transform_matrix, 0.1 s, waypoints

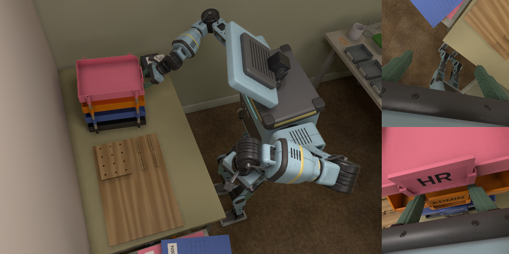R 517 -413 232, 80 -5 -60, -7 -100 0, 73. L 358 371 569, 1 -1 -100, 45 -89 1, 110. Base. Camera 712 762 1611, -22 -51 -83, -96 28 8
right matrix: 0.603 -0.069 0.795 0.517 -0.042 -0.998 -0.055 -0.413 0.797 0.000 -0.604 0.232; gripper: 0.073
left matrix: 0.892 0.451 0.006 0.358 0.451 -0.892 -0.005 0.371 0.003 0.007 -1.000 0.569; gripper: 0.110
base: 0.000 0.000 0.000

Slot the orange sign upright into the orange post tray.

right matrix: 0.604 -0.060 0.795 0.516 -0.036 -0.998 -0.048 -0.413 0.796 0.000 -0.605 0.233; gripper: 0.063
left matrix: 0.892 0.451 0.018 0.358 0.451 -0.892 -0.004 0.372 0.014 0.012 -1.000 0.569
base: 0.001 0.000 0.000
